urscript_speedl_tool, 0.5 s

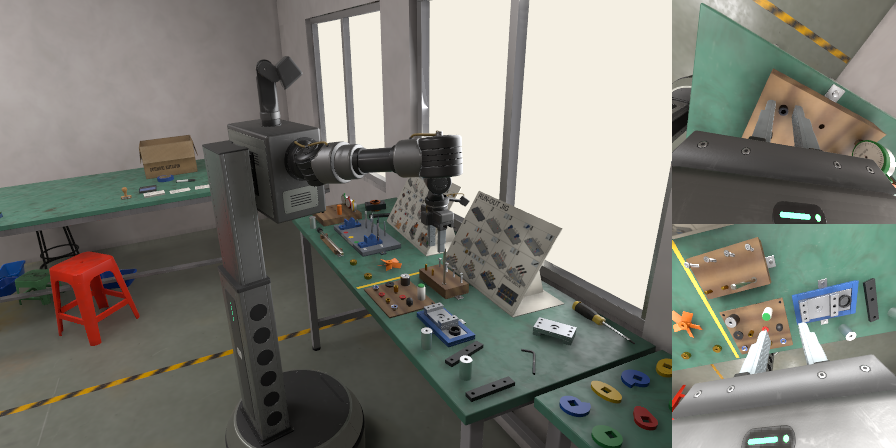R 266 593 1297, 0 100 0, 35 0 -94, 41. L -137 765 2223, 0 100 -1, 82 0 58, 25. Base. Camera 810, -3 36 93, 100 7 0

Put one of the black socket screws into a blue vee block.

speedl(in_tool([0.000, 0.000, 0.000, 0.00, 0.00, 0.00]), a=5) # right
rq_move(160) # right
speedl(in_tool([0.000, 0.000, -0.020, 0.00, 0.00, 0.00]), a=5) # left
rq_move(255) # left
set_base([0.000, 0.000, 0.000])
